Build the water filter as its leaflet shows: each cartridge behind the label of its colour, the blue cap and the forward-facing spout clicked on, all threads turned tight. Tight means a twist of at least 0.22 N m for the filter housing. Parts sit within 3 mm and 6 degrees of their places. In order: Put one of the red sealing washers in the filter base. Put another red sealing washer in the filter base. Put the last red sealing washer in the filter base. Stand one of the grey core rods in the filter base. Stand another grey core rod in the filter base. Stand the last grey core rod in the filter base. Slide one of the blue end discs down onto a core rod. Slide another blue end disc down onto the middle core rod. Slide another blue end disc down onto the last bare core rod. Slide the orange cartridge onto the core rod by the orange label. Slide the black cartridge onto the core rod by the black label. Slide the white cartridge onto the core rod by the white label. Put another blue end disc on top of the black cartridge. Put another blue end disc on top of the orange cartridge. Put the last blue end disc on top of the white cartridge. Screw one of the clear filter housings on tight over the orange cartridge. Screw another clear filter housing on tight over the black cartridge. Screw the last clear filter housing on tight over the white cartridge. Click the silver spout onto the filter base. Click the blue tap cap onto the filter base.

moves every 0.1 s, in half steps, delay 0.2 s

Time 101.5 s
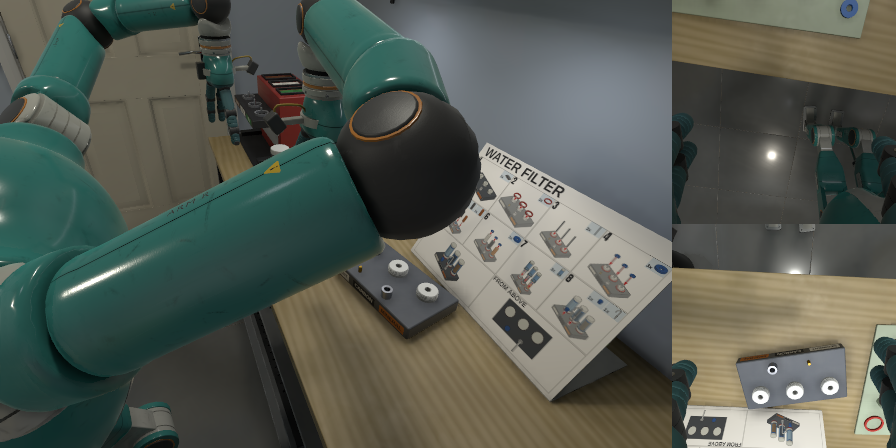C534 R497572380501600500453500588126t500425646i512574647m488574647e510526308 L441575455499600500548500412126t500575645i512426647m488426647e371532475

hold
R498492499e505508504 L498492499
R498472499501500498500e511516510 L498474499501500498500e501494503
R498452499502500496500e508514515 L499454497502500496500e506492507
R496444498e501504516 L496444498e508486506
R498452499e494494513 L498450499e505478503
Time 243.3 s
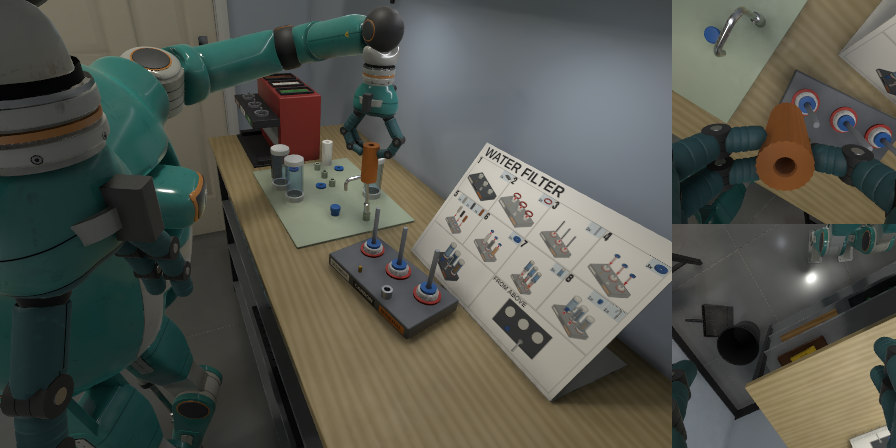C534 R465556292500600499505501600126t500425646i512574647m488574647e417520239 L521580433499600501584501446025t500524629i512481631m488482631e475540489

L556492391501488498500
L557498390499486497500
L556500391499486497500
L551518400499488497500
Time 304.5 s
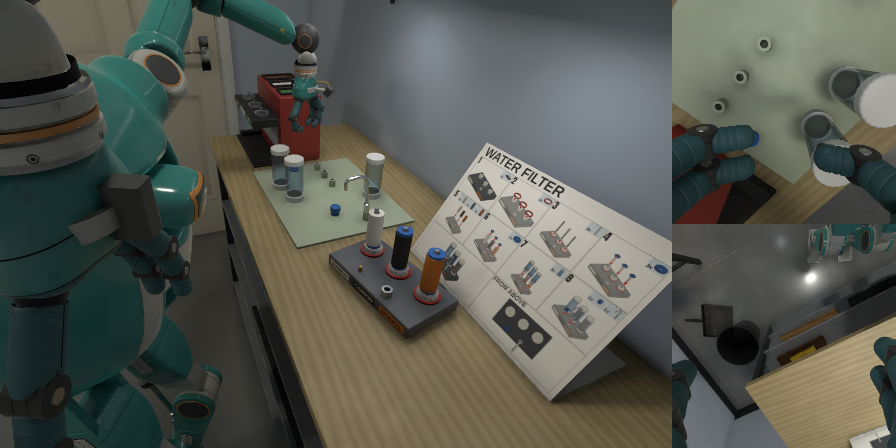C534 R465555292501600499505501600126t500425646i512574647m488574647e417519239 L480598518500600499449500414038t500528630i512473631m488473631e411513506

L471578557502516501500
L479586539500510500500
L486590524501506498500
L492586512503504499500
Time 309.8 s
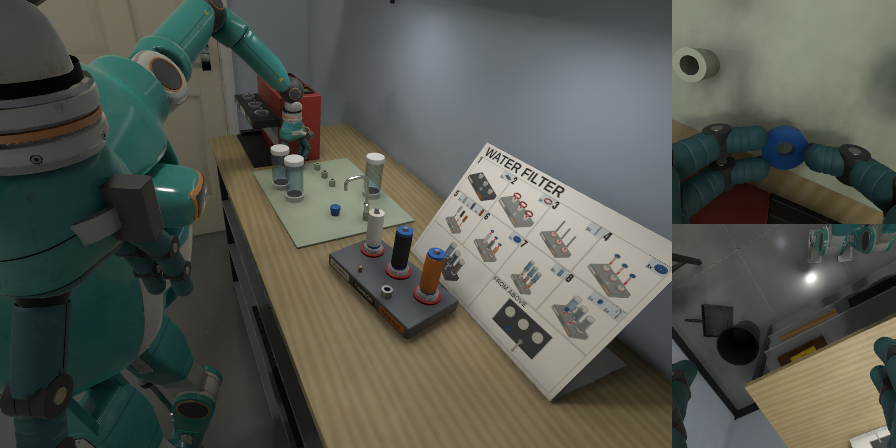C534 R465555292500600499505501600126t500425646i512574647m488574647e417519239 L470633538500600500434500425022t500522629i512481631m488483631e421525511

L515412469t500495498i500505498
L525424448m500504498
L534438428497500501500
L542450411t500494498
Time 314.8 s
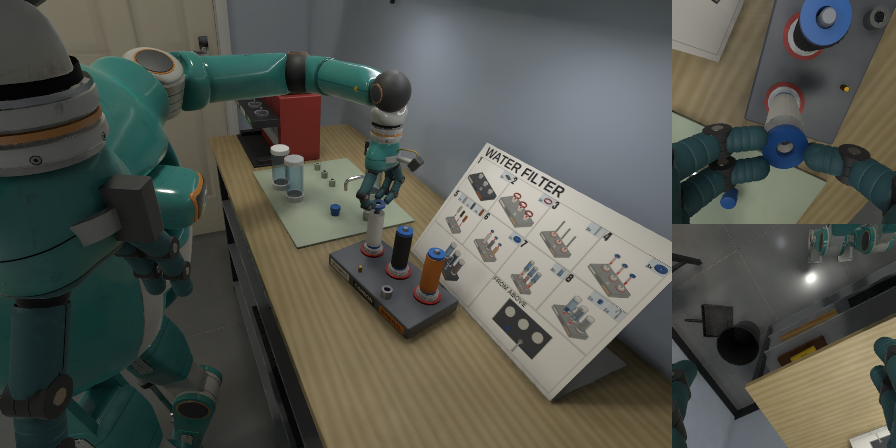C534 R465556292500600499505501600126t500425646i512574647m488574647e417520239 L525602426501600500435500424022t500522630i512482631m488483631e479552484

L481508517501502503500
L487522514
L493518506
Li500504498m500502500
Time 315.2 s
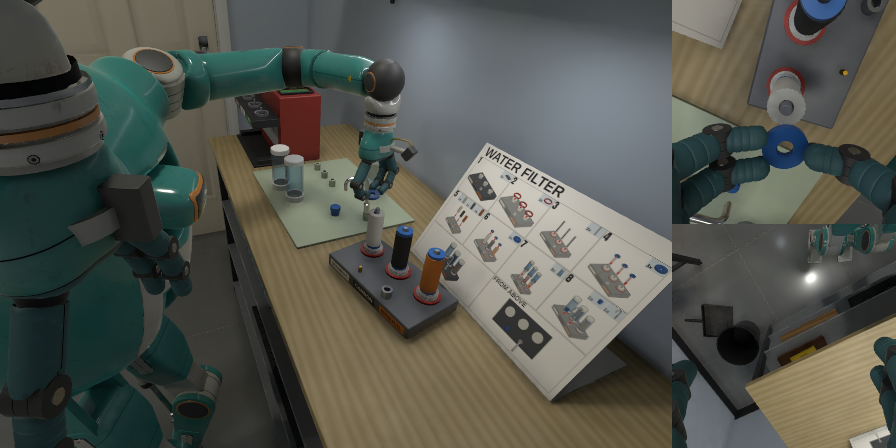C534 R465556292500600499505501600126t500425646i512574647m488574647e417520239 L521600429500600500434500425022t500522630i512482631m488483631e477550487

L500502500
hold
hold
hold
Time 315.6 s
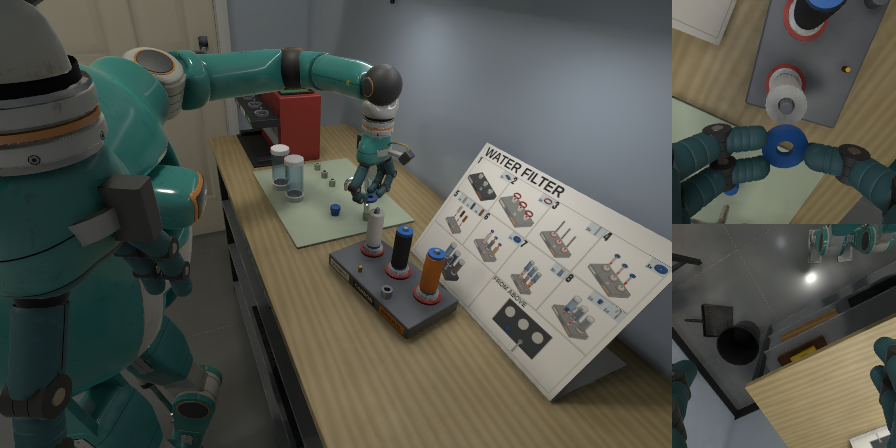C534 R465556292500600499505501600126t500425646i512574647m488574647e417520239 L521602429500600500434500425022t500522630i512482631m488483631e476551488

L503500499
L504500495
L507500494
L508500493
L508500493
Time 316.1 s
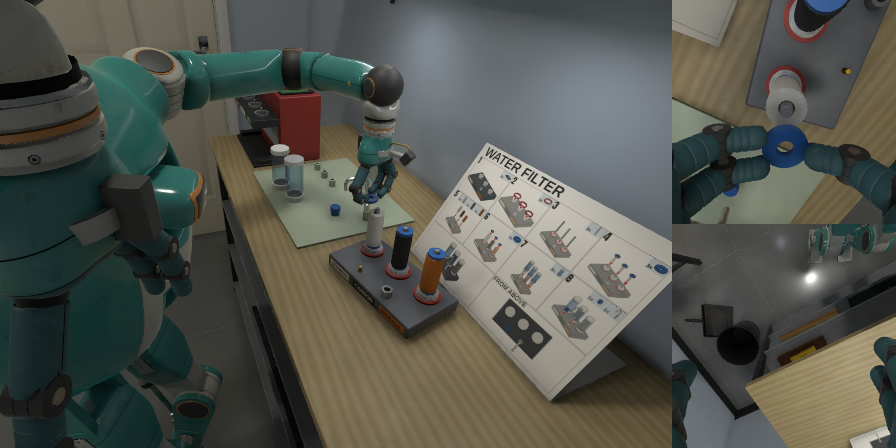C534 R465555292500600499505501600126t500425646i512574647m488574647e417520239 L522602429500600500434500425022t500522630i512482631m488483631e477551488

L508502493
L508502493
L508502493
L508502493
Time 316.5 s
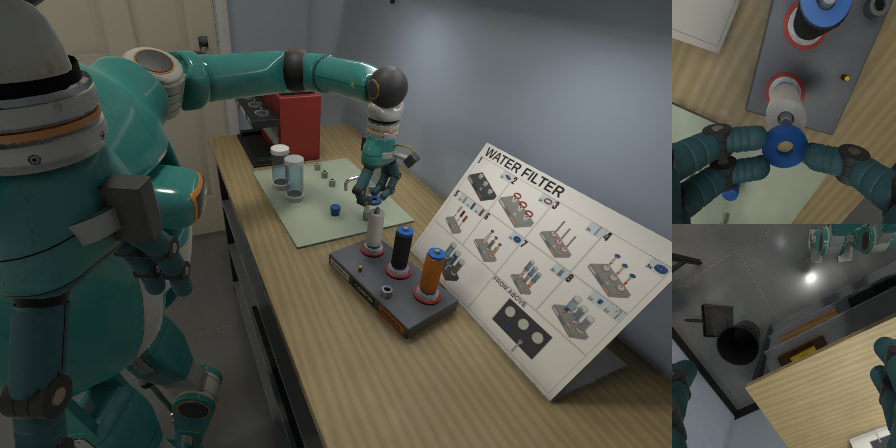C534 R465556292500600499505501600126t500425646i512574647m488574647e417520239 L523603427499600500434500425022t500522630i512482631m488483631e478551486

L510502494
L507504494
L504506495
L503508499
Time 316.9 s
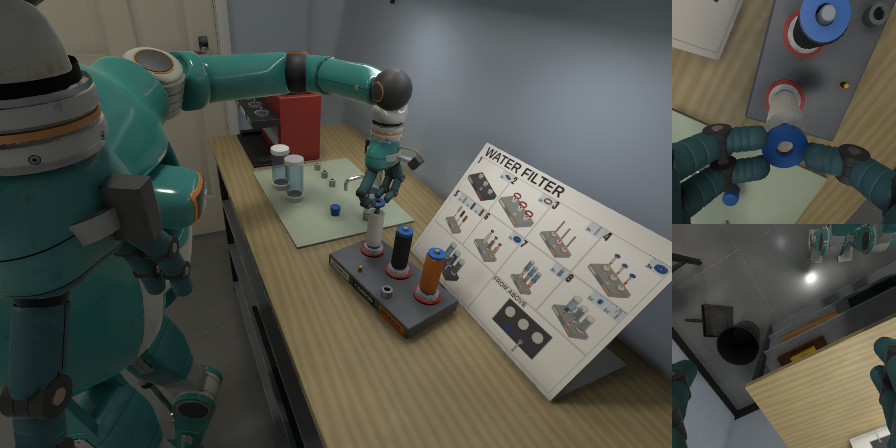C534 R465556292500600499505501600126t500425646i512574647m488574647e417520239 L525603426499600500434500425022t500522630i512482631m488483631e479552484

L500510500
L498512499
L498512499
L497510501
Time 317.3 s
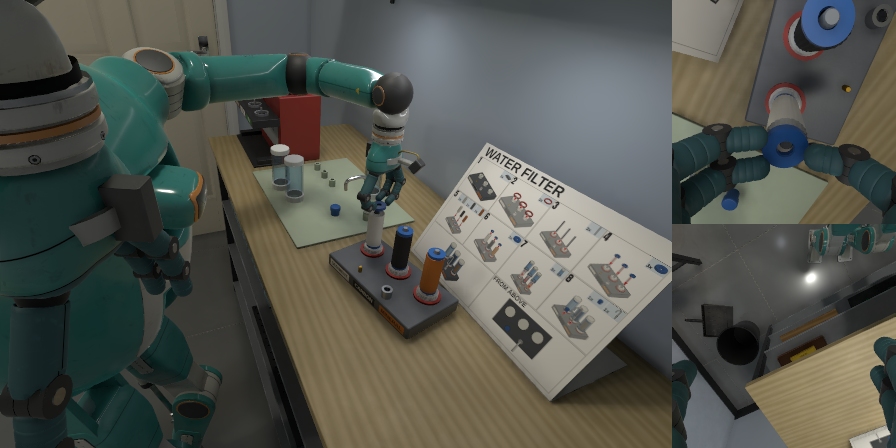C534 R465556292500600499505501600126t500425646i512574647m488574647e417520239 L525605426500600500434500425022t500522630i512482631m488483631e480553484

L499510502
L500510500
L500512500
L500508500
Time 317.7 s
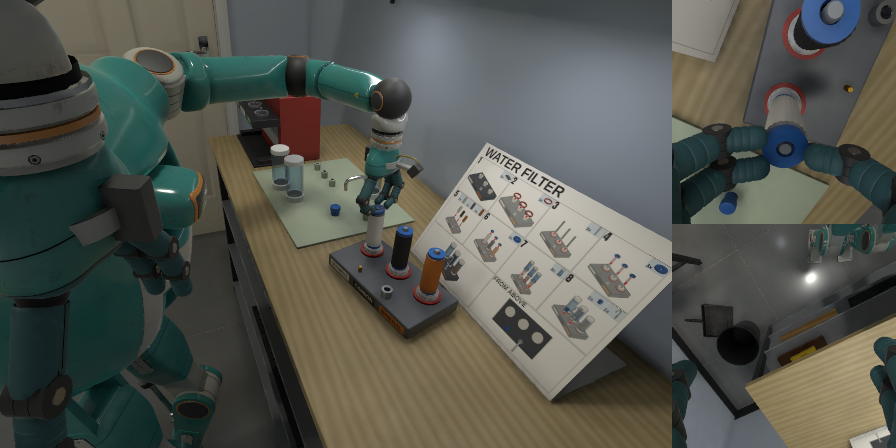C534 R465556292500600499505501600126t500425646i512574647m488574647e417520239 L525607426500600500434500425022t500522630i512482631m488483631e480554484

L500500500
Lt500496498i500505498m500503498
hold
hold
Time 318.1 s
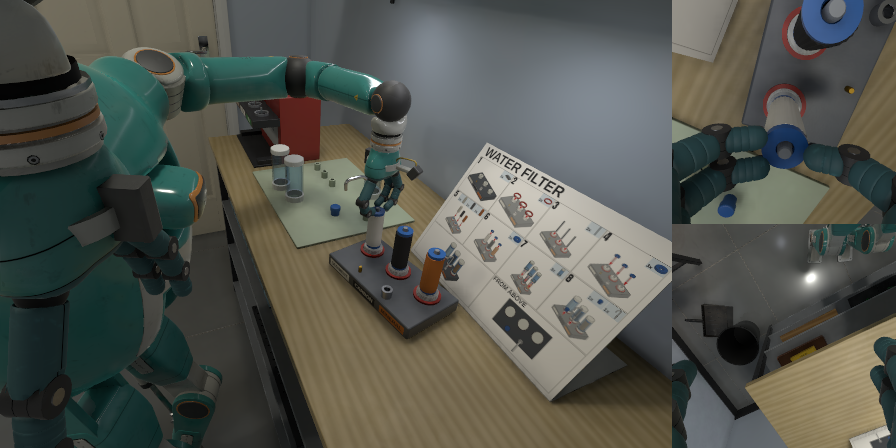C534 R465556292500600499505501600126t500425646i512574647m488574647e417520239 L525608426500600500434500425022t500522630i512481631m488483631e480554484

hold
hold
hold
Lt500498499i500502499m500501499
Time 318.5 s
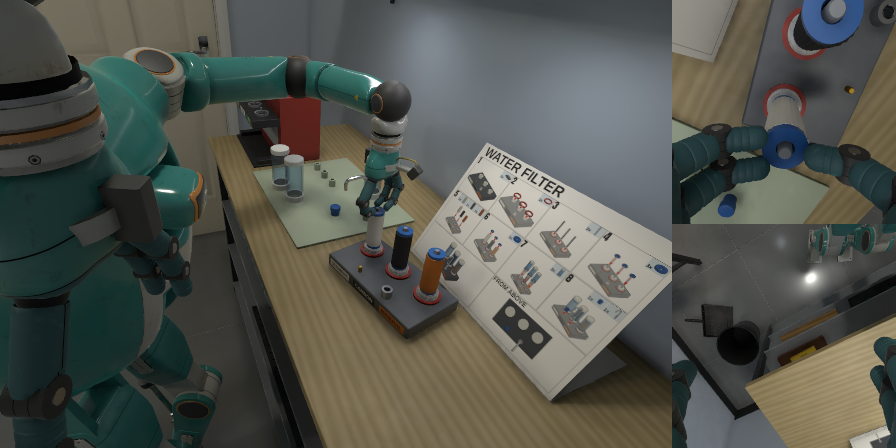C534 R465556292500600499505501600126t500425646i512574647m488574647e417520239 L525608426500600500434500425022t500522630i512481631m488483631e480554484

Lt500501500i500499500m500499500
Lt500502500i500498500m500498500
Lt500503500i500497500m500497500
Lt500506500i500494500m500492500
Lt500503500
hold
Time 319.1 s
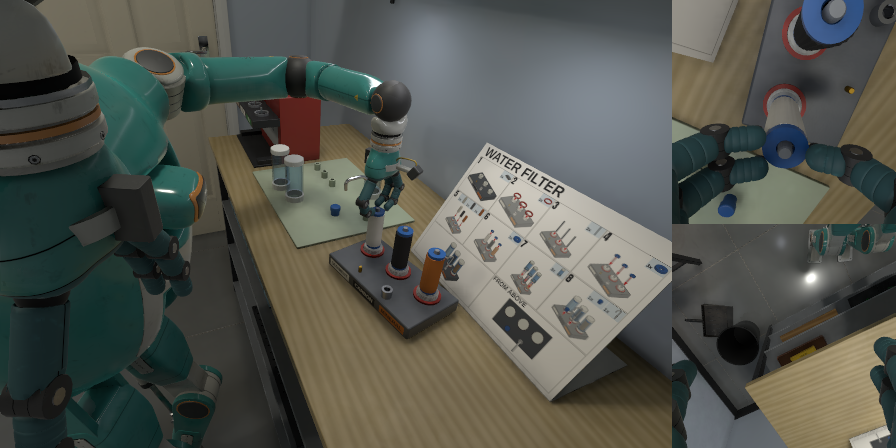C534 R465556292500600499505501600126t500425646i512574647m488574647e417520239 L525608426500600500434500425025t500523630i512480631m488482631e480554484

hold
hold
hold
L500486500
L500464500
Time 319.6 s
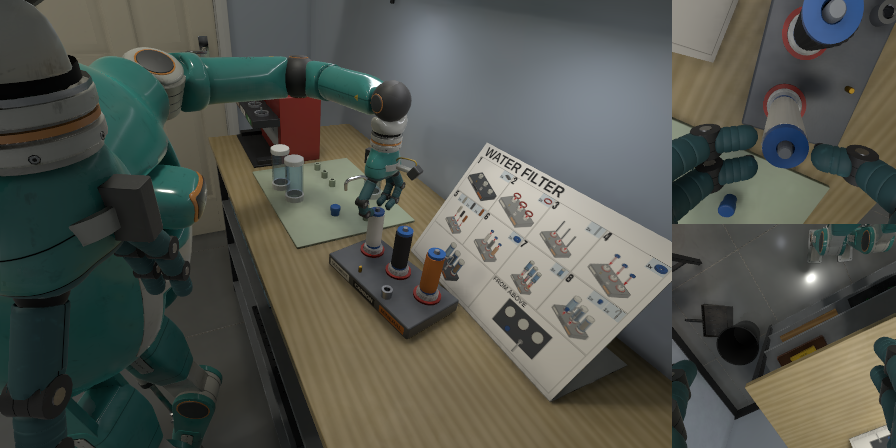C534 R465556292500600499505501600126t500425646i512574647m488574647e417520239 L525608426500600500434500425034t500526630i512475631m488475631e480554484

L500450500
L500452500
L500466500
hold
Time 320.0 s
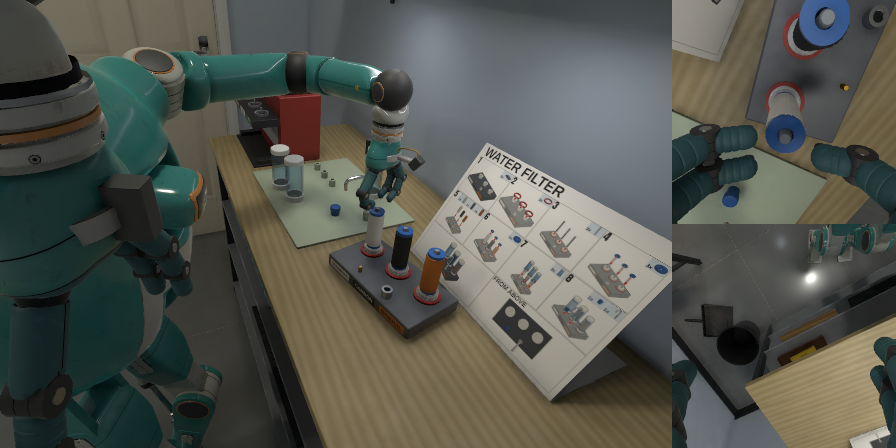C534 R465555292500600499505501600126t500425646i512574647m488574647e417520239 L525602426500600500434500425034t500526630i512475631m488475631e480551484

L500498500
hold
hold
Lt500502502i500498502m500498502
Lt500513511i500486511m500486511
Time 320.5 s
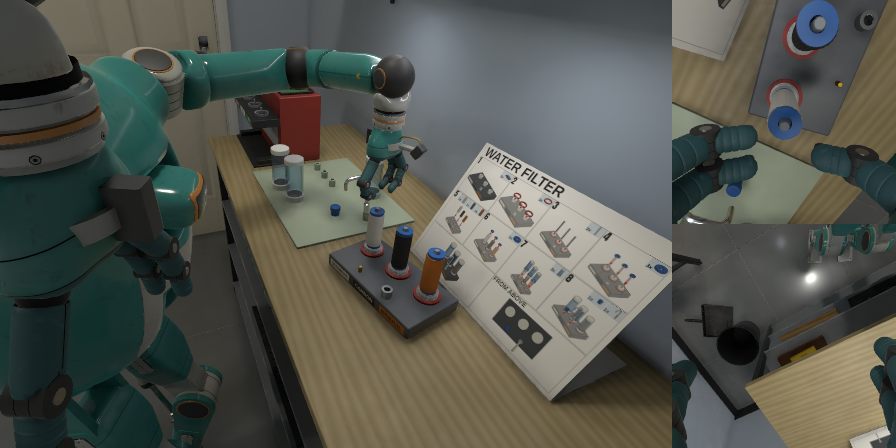C534 R465556292500600499505501600126t500425646i512574647m488574647e417520239 L525597426500600500434500425034t500526630i512475631m488475631e480549484

Lt500530517i500468516m500468516
Lt500540513i500460513m500460513
Lt500534505i500466505m500466505
hold
Lt500509499
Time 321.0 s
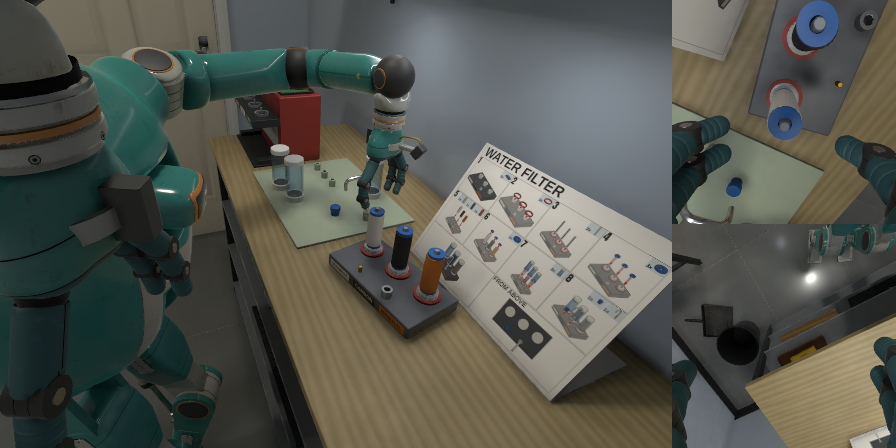C534 R465556292500600499505501600126t500425646i512574647m488574647e417520239 L525597426500600500434500425091t500554646i512445647m488445647e480549484

hold
Lt500501500
L500498513500488500500t500490500i500509500m500509500
L503498535500470500500t500488500i500512500m500512500
L506496558500452500500t500490499i500510499m500510499
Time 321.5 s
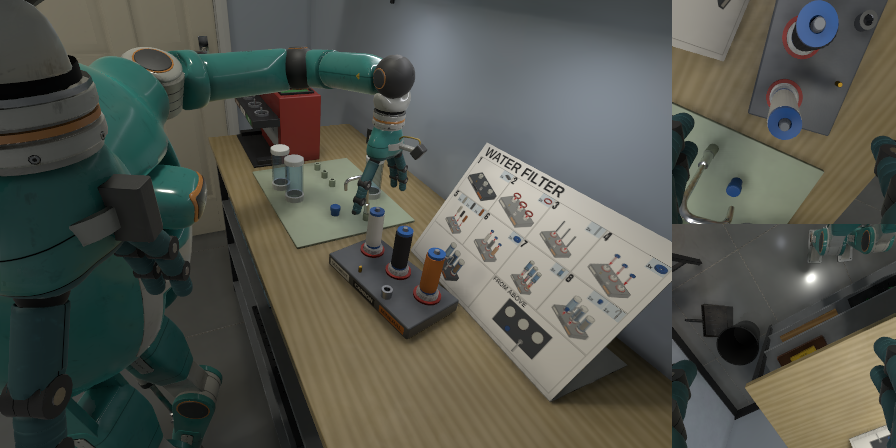C534 R465556292500600499505501600126t500425646i512574647m488574647e417520239 L525597426500600500434500425126t500575646i512426647m488426647e480549484

L506494576500436500500t500492499i500509499m500509499
L507492588500426500500t500493499i500510499m500510499
L507492592500420500500t500494500i500511500m500511500
L507494592500420500500t500494500i500512500m500512500
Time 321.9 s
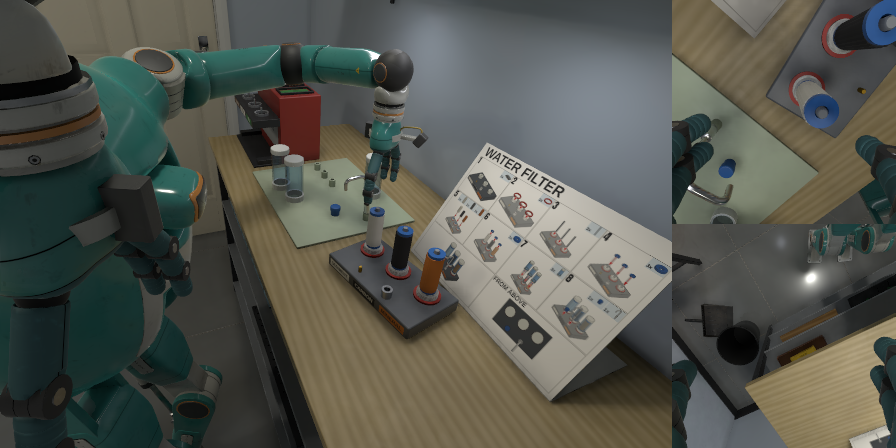C534 R465556292500600499505501600126t500425646i512574647m488574647e417520239 L526596437500600500462500408105t500562646i512440647m488440647e475548490

L508494595500420500500t500493500i500511500m500511500
L507492592500422500500t500492500i500505500m500505500
L507492592500420500500t500492500i500504500m500504500
L507494594500420500500t500492500
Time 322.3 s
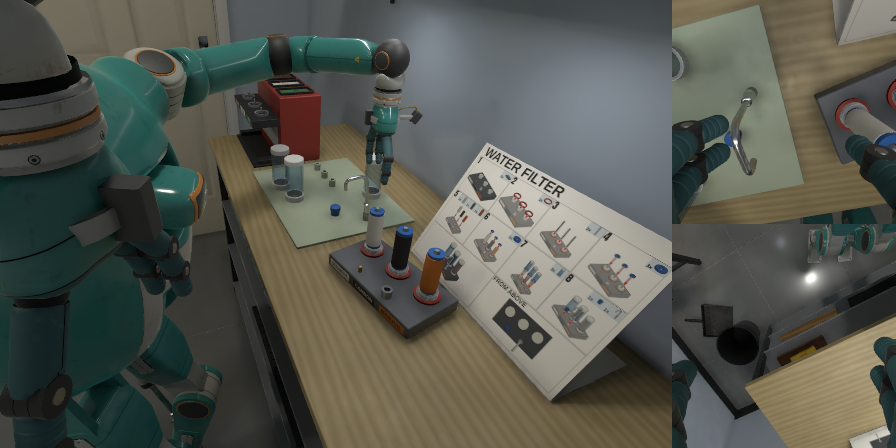C534 R465556292500600499505501600126t500425646i512574647m488574647e417520239 L528595457500600500520500402083t500554646i512453647m488453647e466545497

L507494594502420501500t500501500i500504500m500504500
L507496592502422501500t500500499i500501500m500501500
L507502592500422500500t500501500i500501500m500501500
L507514588500426500500t500495500i500503500m500503500
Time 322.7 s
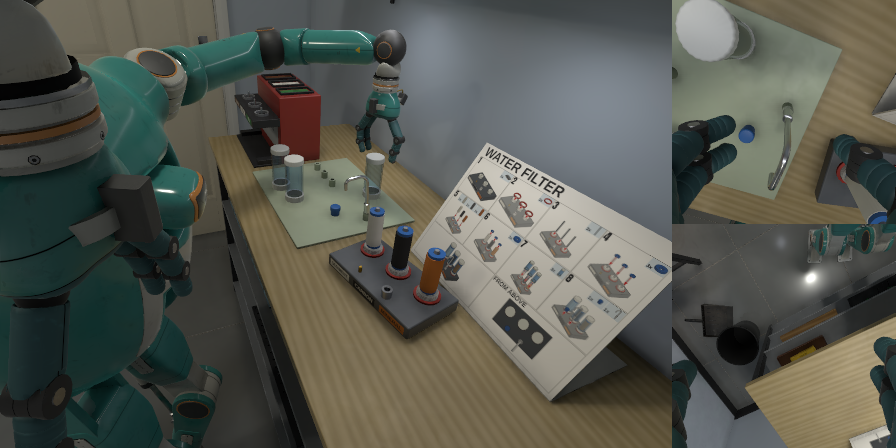C534 R465556292500600499505501600126t500425646i512574647m488574647e417520239 L529593476500600500572500430071t500546646i512457646m488457646e459543502

L506528580502432501500t500496500i500499500m500499500
L505540560502448501500i500502500m500502500
L503544535501470498500t500499500i500499500m500499500
L502534514501486498500i500499500m500499500
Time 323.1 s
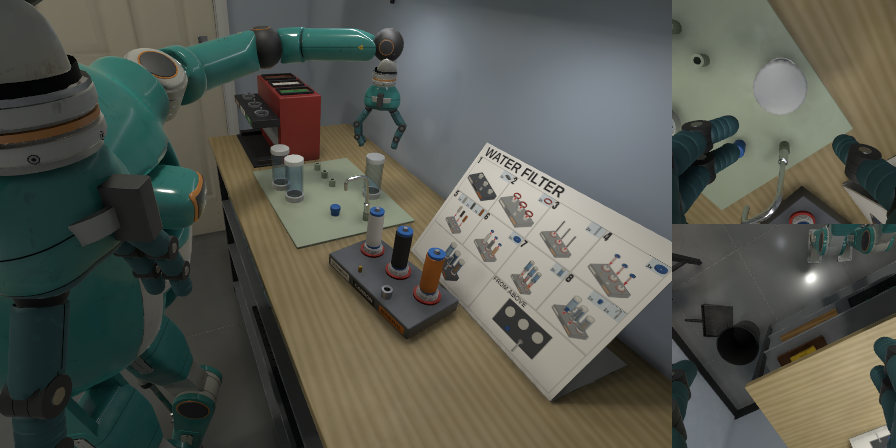C534 R465555292500600499505501600126t500425646i512574647m488574647e417520239 L531596495500600500598500479068t500544645i512459647m488459647e457543503

hold
hold
L500502500
L502514501
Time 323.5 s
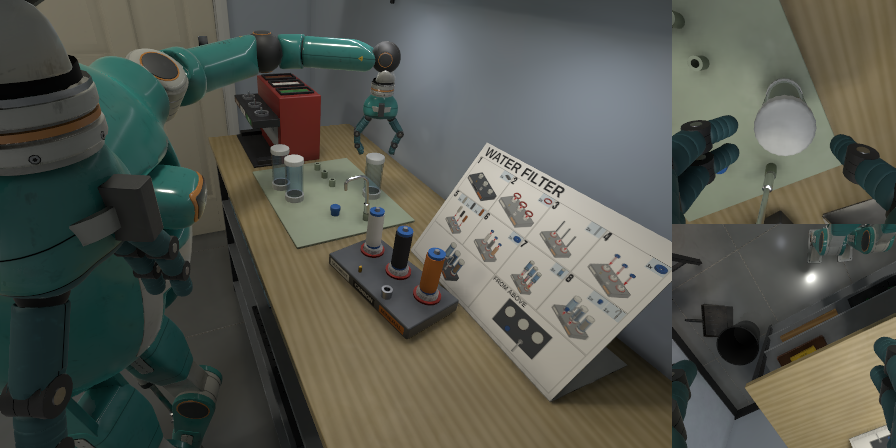C534 R465555292500600499505501600126t500425646i512574647m488574647e417520239 L531603500500600500600500494068t500543645i512458647m488458647e457545504

L502528501
L500534500
L500528500
L500516500
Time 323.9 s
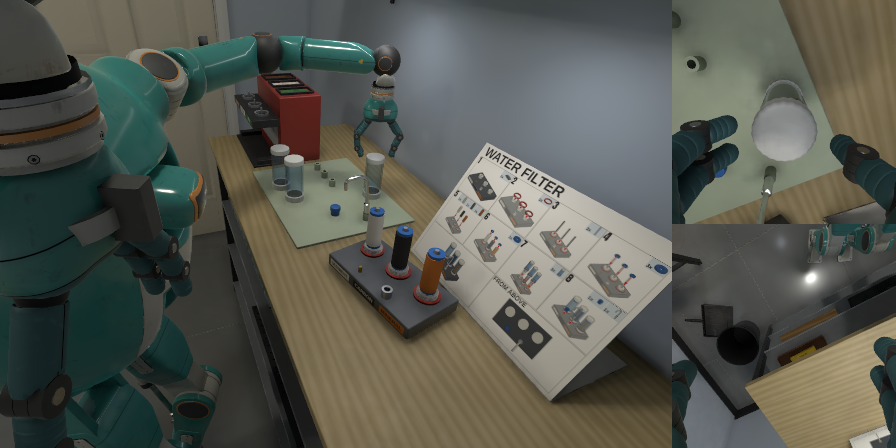C534 R465556292500600499505501600126t500425646i512574647m488574647e417520239 L531606500500600500600500493068t500543645i512458646m488458646e457546504

hold
hold
Lt500496500i500504500m500504500
Lt500495500i500505500m500505500
Lt500495500i500505500m500505500
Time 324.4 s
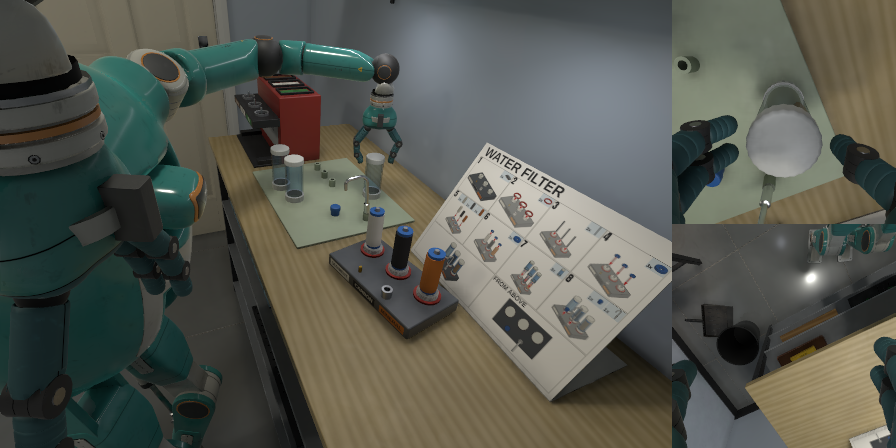C534 R465555292500600499505501600126t500425646i512574647m488574647e417520239 L531610500500600500600500493068t500543645i512458646m488458646e457548504

Lt500495500i500505500m500505500
Lt500495500i500505500m500505500
Lt500495500i500505500m500505500
Lt500495500i500505500m500505500
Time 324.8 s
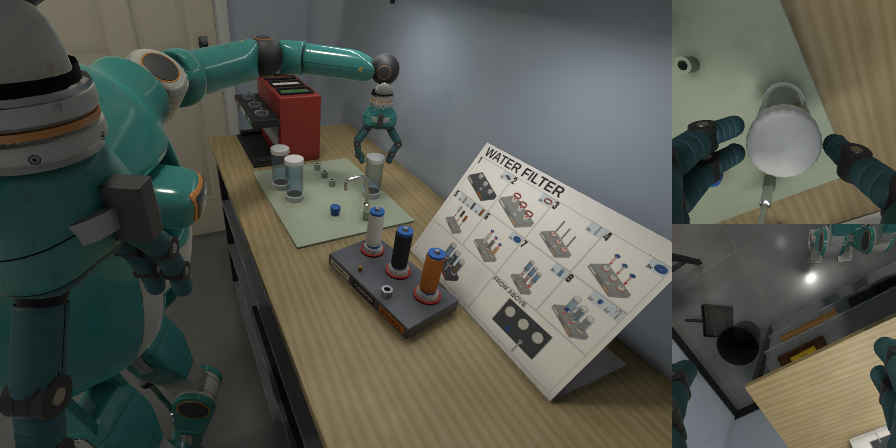C534 R465556292500600499505501600126t500425646i512574647m488574647e417520239 L531610500500600500600500493056t500537645i512464647m488464647e457548504

Lt500495500i500505500m500505500
Lt500499500i500505500m500505500
Lt500501500i500499500m500505500
Lt500494499i500503499m500503499
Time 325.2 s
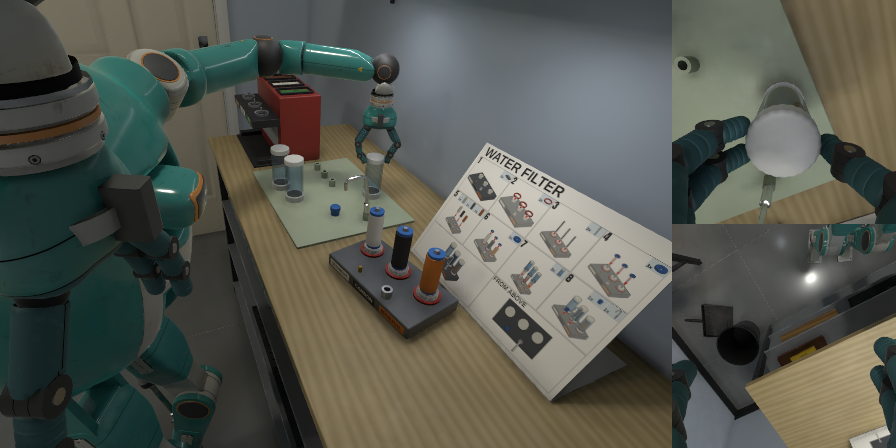C534 R465556292500600499505501600126t500425646i512574647m488574647e417520239 L531610500500600500600500493047t500533646i512468647m488469647e457548504

Lt500484496i500510498m500509498
Lt500475493i500517496m500515496
Lt500475492i500519495m500518495
Li500520495m500519495
L500496500t500476492
L500492500
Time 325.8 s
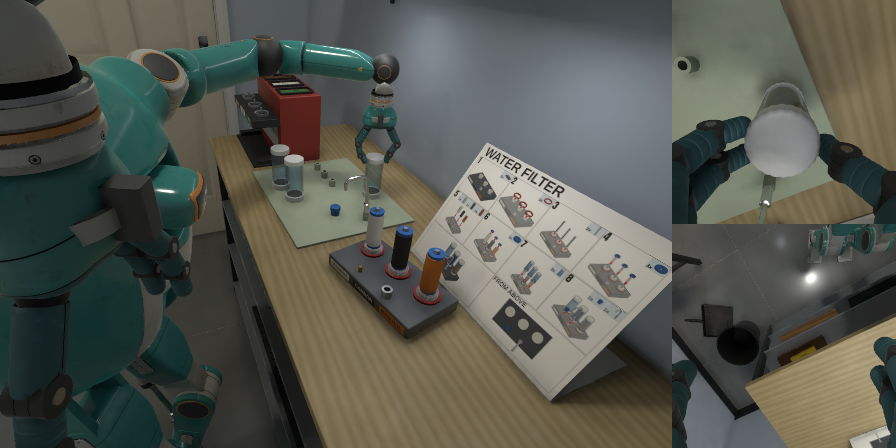C534 R465556292500600499505501600126t500425646i512574647m488574647e417520239 L531610500500600500600500493043t500530645i512469646m488470646e457548504

L500486500
L500484500
L500488500
hold
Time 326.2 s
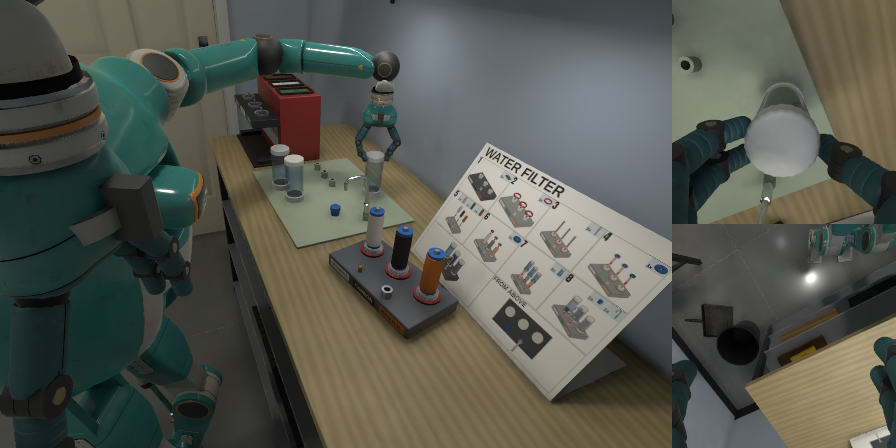C534 R465555292500600499505501600126t500425646i512574647m488574647e417520239 L531608500500600500600500493043t500530645i512469646m488470646e457547504

hold
hold
L501472498
L502442492500498500500
L506420478500490500500e508468493
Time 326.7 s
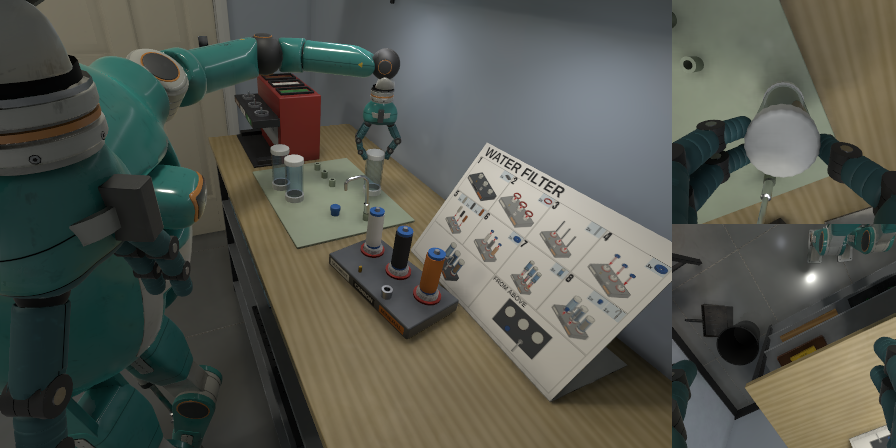C534 R465556292500600499505501600126t500425646i512574647m488574647e417520239 L531606500500600500600500493043t500530645i512469646m488471646e457547504

L509418458500482500500e517468488
L516422434500470500500
L520430412499458502500
L525442397499450502500
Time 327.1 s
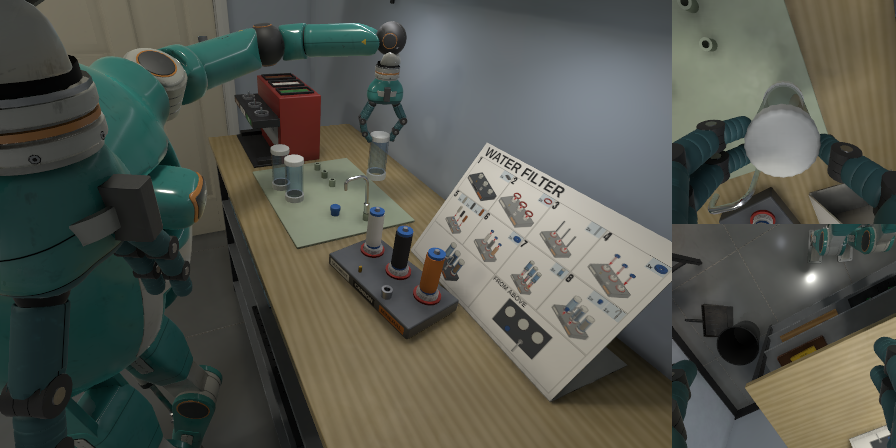C534 R465556292500600499505501600126t500425646i512574647m488574647e417520239 L533590494500600500600500503043t500530645i512469646m488471647e458541502

L526454384500446500500
L527466382500444500500
L528474380499444502500
L528480376499442502500e557480436
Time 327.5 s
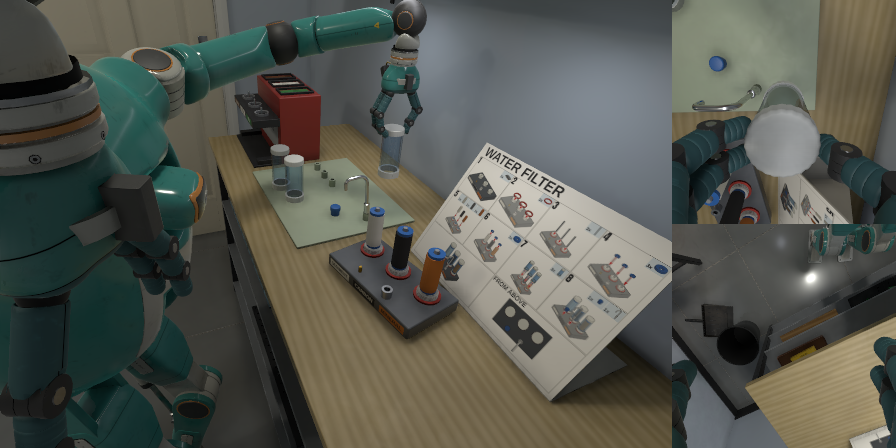C534 R465556292500600499505501600126t500425646i512574647m488574647e417520239 L538578471500600500592500539043t500530645i512469646m488471646e468539495

L527482378500440500500e551476434
L527482378498440499500e549482428
L527488378498442499500e551478420
L529484379500442500500e544474412
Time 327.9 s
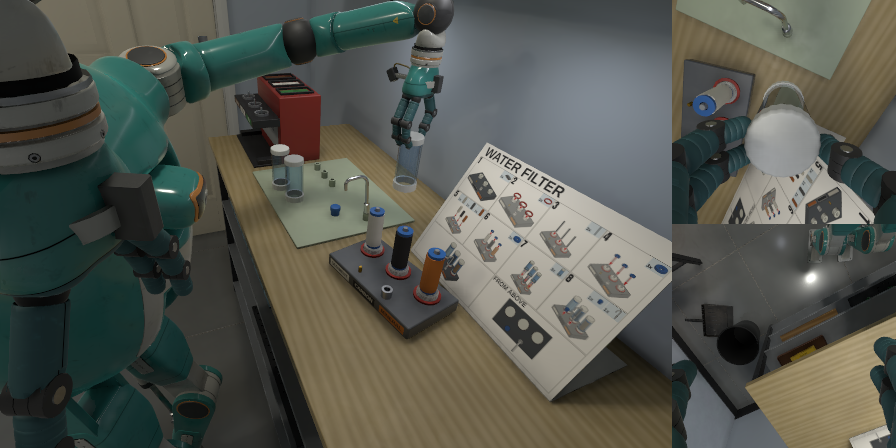C534 R465555292500600499505501600126t500425646i512574647m488574647e417520239 L544574445500600501567500574043t500530645i512469646m488471646e480535482

L529484379500440500500
L528484376498440499500
L527488378498442499500
L525490386500446500500
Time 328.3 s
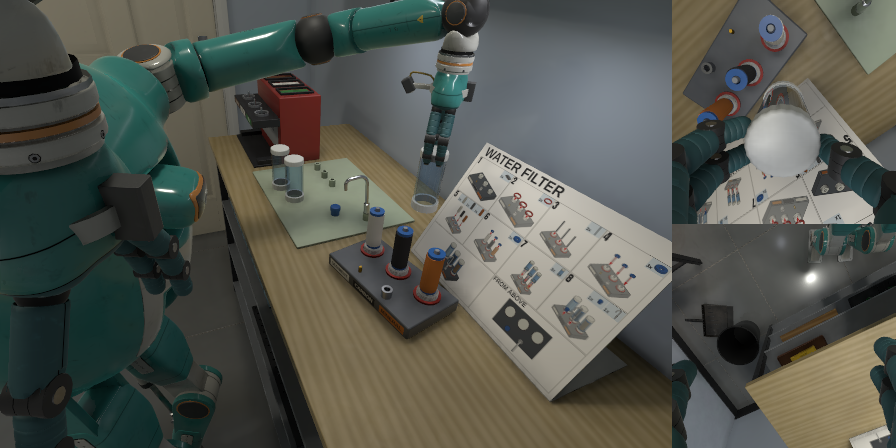C534 R465555292500600499505501600126t500425646i512574647m488574647e417520239 L550571419500600500529500596043t500530645i512469646m488471646e490531463

L524494398500452500500
L517508426501464498500
L510520456501478498500
L504518482498490499500
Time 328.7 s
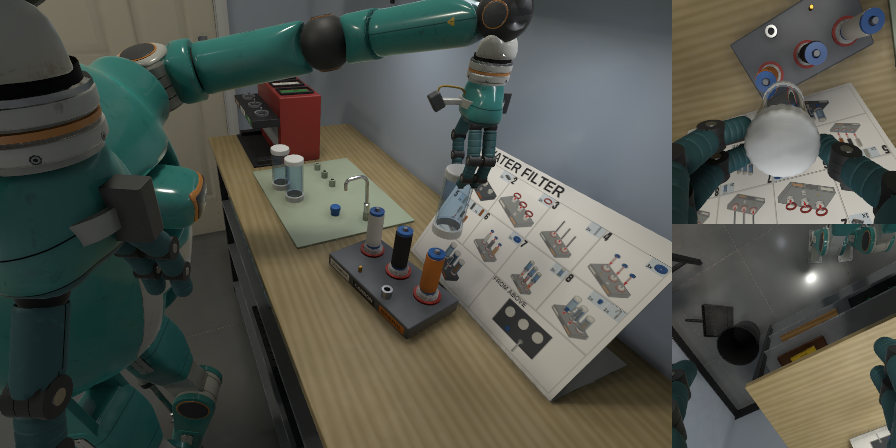C534 R465556292500600499505501600126t500425646i512574647m488574647e417520239 L555569395499600500492500600043t500530645i512469646m488471646e495529438

hold
L500500500
hold
L496500498500498500500
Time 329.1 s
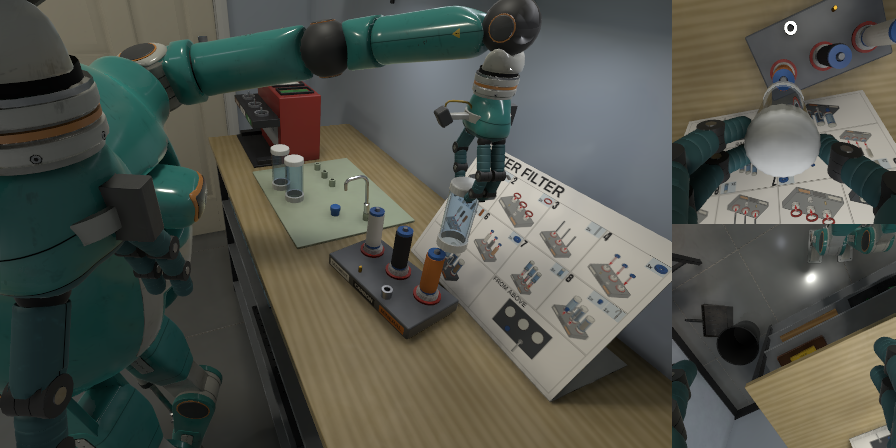C534 R465555292500600499505501600126t500425646i512574647m488574647e417520239 L556572392500600500485500599043t500530645i512469646m488471646e496530432

L482502496500484500500
L467506495500468500500
L469516496500462500500
L481526498500462500500
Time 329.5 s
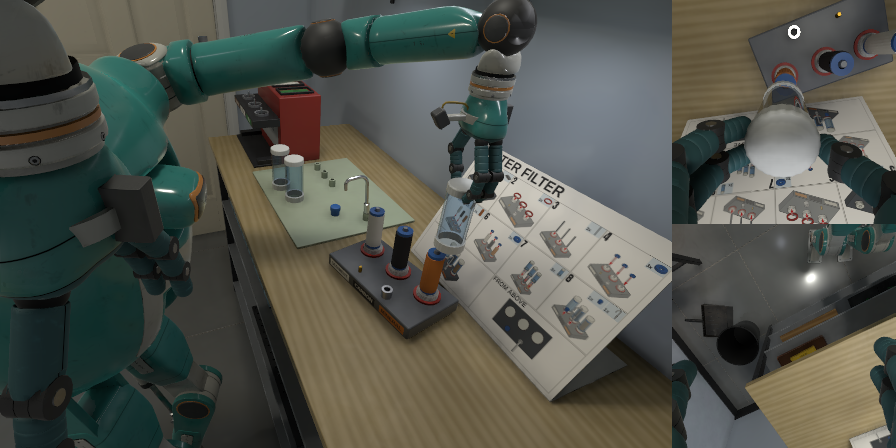C534 R465556292500600499505501600126t500425646i512574647m488574647e417520239 L554573391500600500477500597043t500530645i512469646m488471646e496530434

L492534498500468500500
L498538499499474502500
L499538497499478502500e500494504
L500548500500482500500e496470505
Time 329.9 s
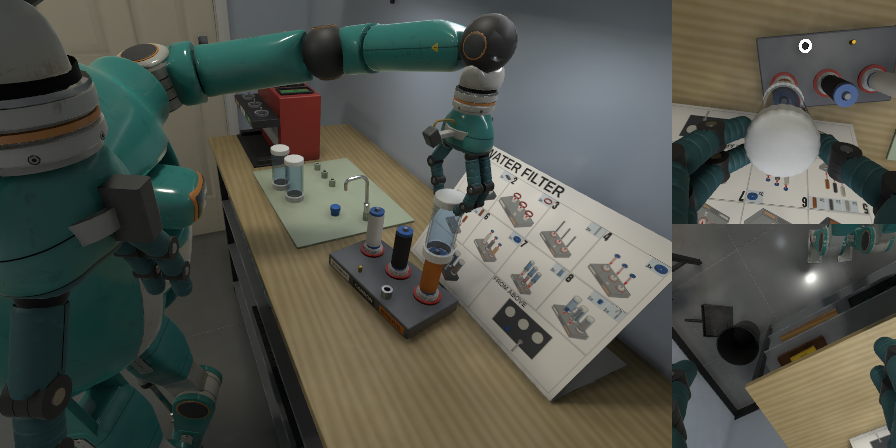C534 R465556292500600499505501600126t500425646i512574647m488574647e417520239 L550579391500600500453500588043t500530645i512469646m488471646e496533440

L501562503e496476505
L501568503e499496502
L500560500e503508499
L501542498e501508498
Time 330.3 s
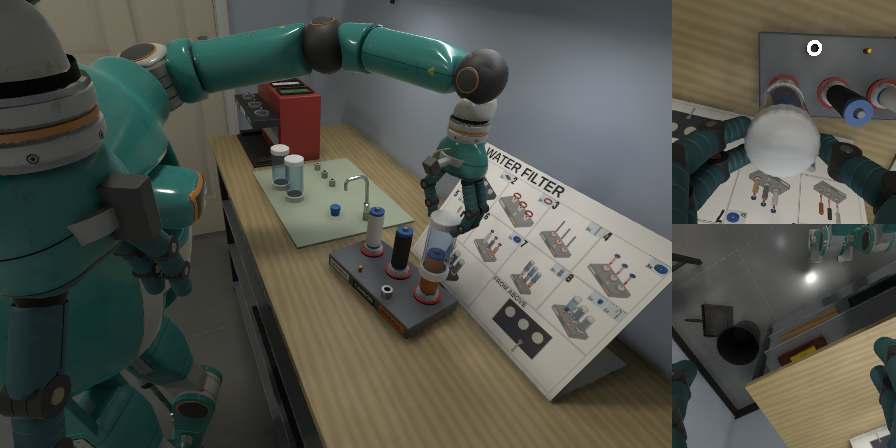C534 R465555292500600499505501600126t500425646i512574647m488574647e417520239 L550590391500600500444500583043t500530645i512469646m488471646e496530441

L500526500
L500514500
L500510500
L500506500
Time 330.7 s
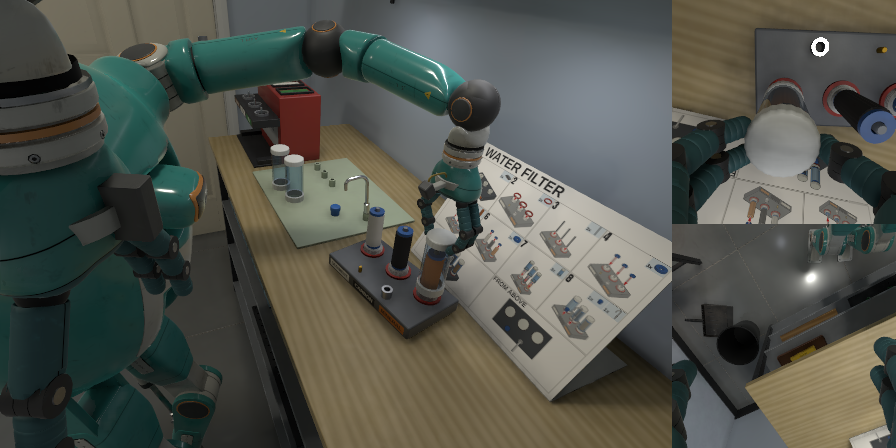C534 R465555292500600499505501600126t500425646i512574647m488574647e417520239 L550599391500600500444500583043t500530645i512469646m488471646e496532441

hold
hold
hold
L502498501500542500500
L500498500500586500500
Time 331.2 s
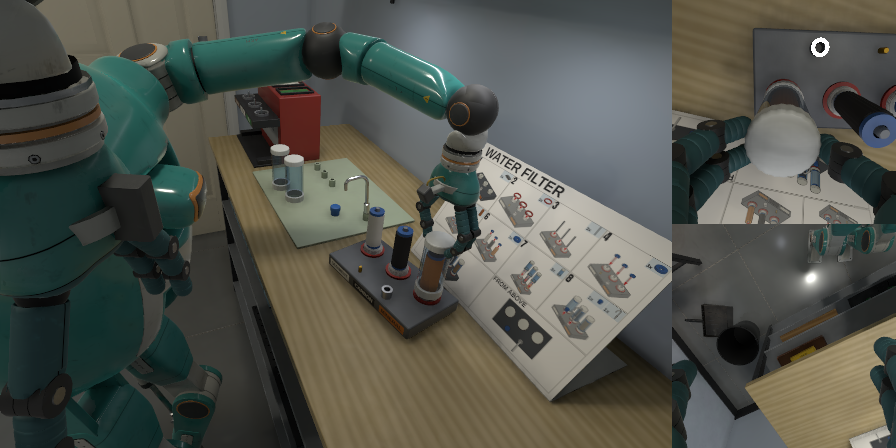C534 R465555292500600499505501600126t500425646i512574647m488574647e417520239 L550600391500600500445500583043t500531645i512469646m488471647e496533441

L500500500501606498500
L499500502501608498500
L499500502500608500500
L499500502502608501500
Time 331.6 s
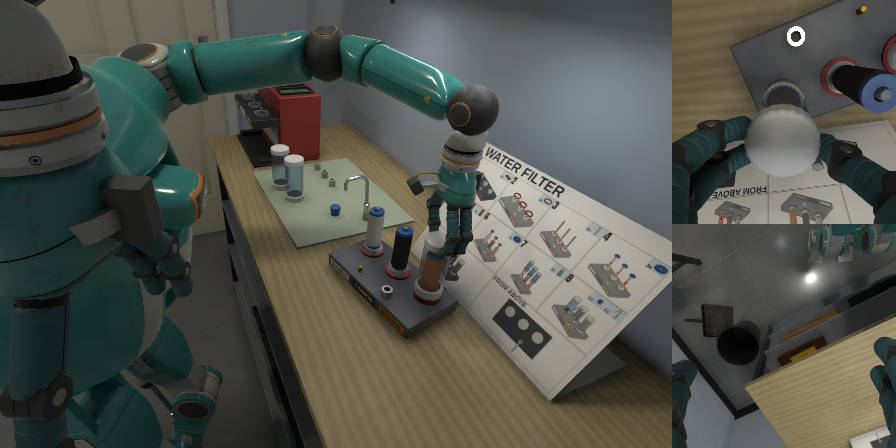C534 R465556292500600499505501600126t500425646i512574647m488574647e417520239 L550600390500600500491500600043t500530645i512469646m488471647e496534442

L498500504502606501500
L498500504500606500500
L498500504501608498500
L499500506501608498500
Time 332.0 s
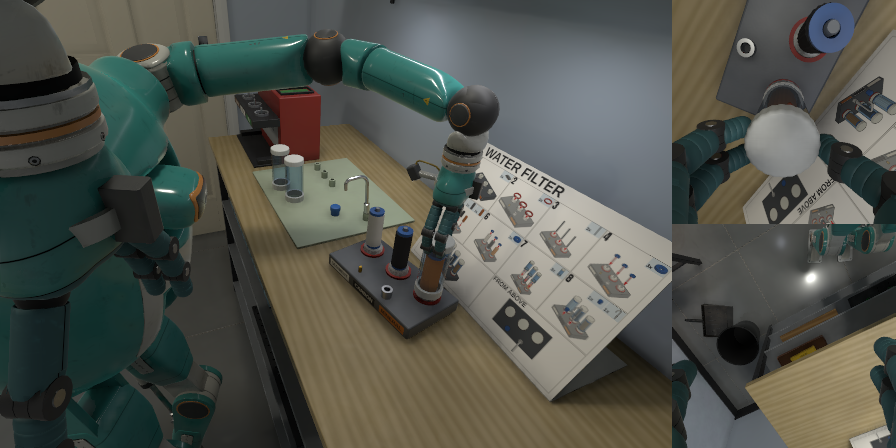C534 R465556291500600499505501600126t500425646i512574647m488574647e417520239 L550600390500600500564500577043t500530645i512469646m488470647e496536442

L499500506503608499500
L501500507503606499500
L501500507503606499500
L501500507501606498500
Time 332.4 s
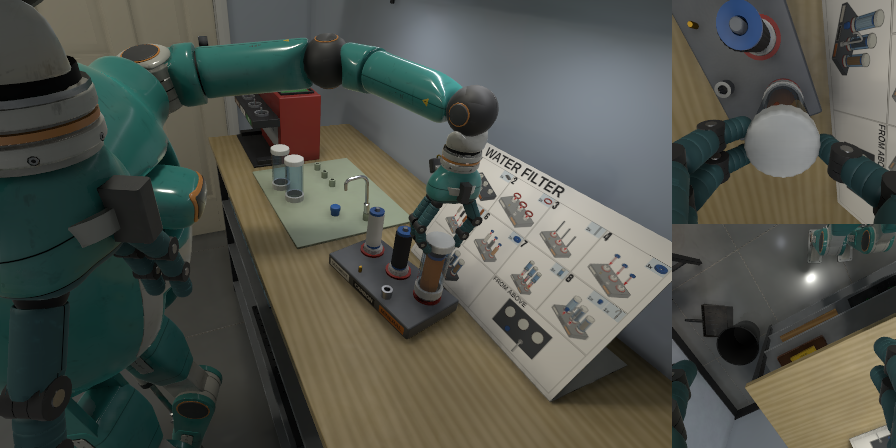C534 R465556291500600499505501600126t500425646i512574647m488574647e417520239 L550600390500600499600500508043t500530645i512469646m488471647e497537442

L503500508501606498500
L503500508501608498500
L503500508501608498500
L505500509501606498500
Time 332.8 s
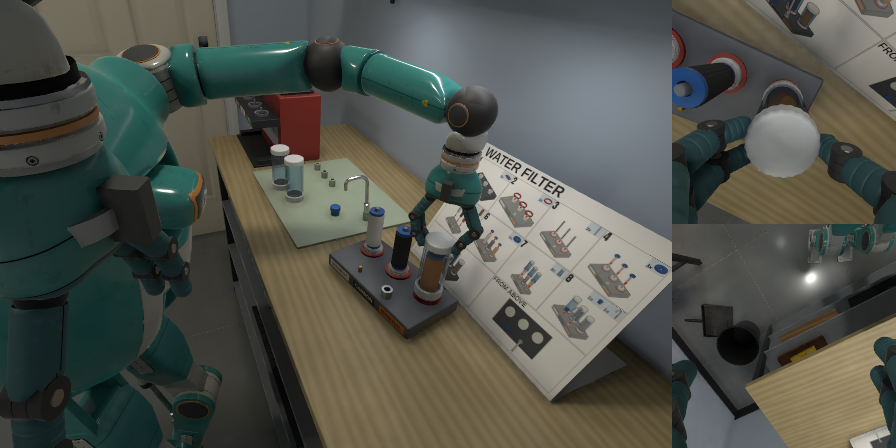C534 R465556291500600499505501600126t500425646i512574647m488574647e417520239 L549600390500600499576500435043t500531645i512469646m488471647e497539442

L506500507501606498500
L506500507501604498500
L506500507501606498500
L506500505501606498500
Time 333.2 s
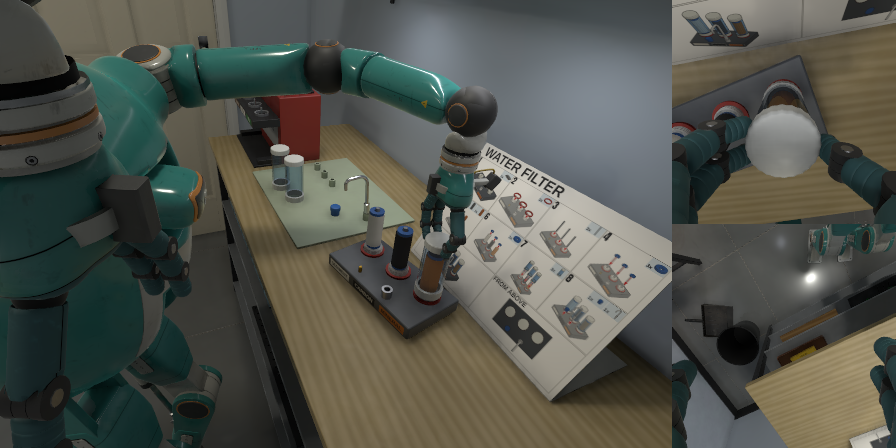C534 R465556292500600499505501600126t500425646i512574647m488574647e417520239 L549600390500600500507500400043t500531645i512470646m488471647e497540443

L506500505500606500500
L507500503500608500500
L505500503499608497500
L505500503499606497500
